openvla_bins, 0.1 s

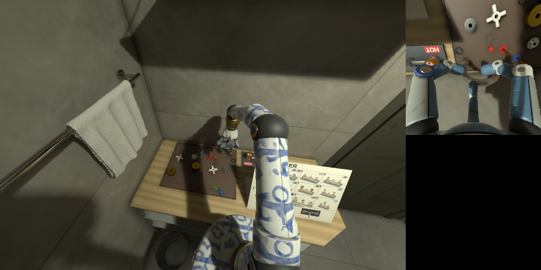R 154 65 878, 0 71 71, -74 -48 48, 32, tips 0 -24 132, 21 12 132, -21 12 132. Base. Camera 834, 0 -71 -71

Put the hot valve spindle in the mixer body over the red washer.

109 128 132 128 128 128 58 128 128 128 128 128 128 128 128 128 128 128 128
